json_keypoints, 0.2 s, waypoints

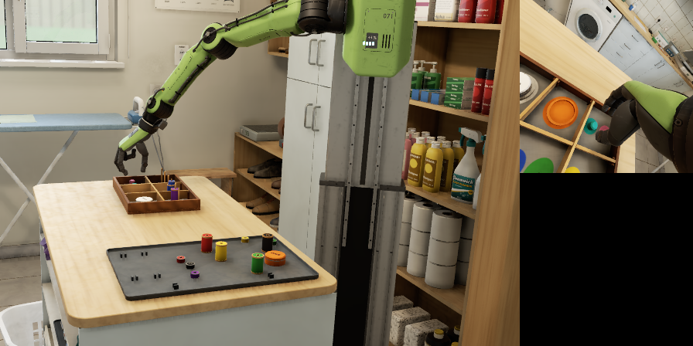R -61 -729 78, -15 7 -99, 37 -92 -12, 40, tips 15 19 124, 24 74 125, 6 75 126, -10 40 63. Base. Camera 1861 -76 574, -96 -12 -24, -14 99 5
{"arm": {"points": [-43.3, -737.0, 196.1, -72.5, -701.2, 81.3, -50.3, -756.5, 74.1], "thumb": [14.8, 19.4, 124.2], "index": [23.7, 74.1, 125.3], "middle": [5.9, 74.7, 125.6], "ring": [-10.0, 39.6, 62.5]}, "base": [0.0, 0.0, 0.000]}

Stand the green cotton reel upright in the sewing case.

{"arm": {"points": [-7.6, -744.0, 206.0, -41.3, -709.7, 91.9, -8.9, -760.7, 83.3], "thumb": [14.9, 18.7, 124.3], "index": [23.6, 74.5, 125.3], "middle": [5.9, 74.8, 125.6], "ring": [-10.0, 39.6, 64.5]}}
